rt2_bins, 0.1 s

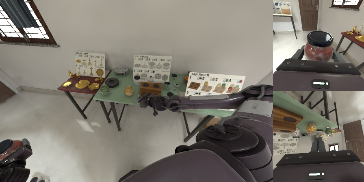R 520 -276 940, 84 18 -52, -21 98 0, 3. L 548 448 913, 86 44 -28, 46 -89 0, 87. Base. Head -29 43. Camera 127 -39 1448, 64 -35 -68, -48 -88 0

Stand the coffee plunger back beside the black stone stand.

0 128 128 135 128 128 128 255 128 128 135 128 128 128 76 128 128 128 128 128
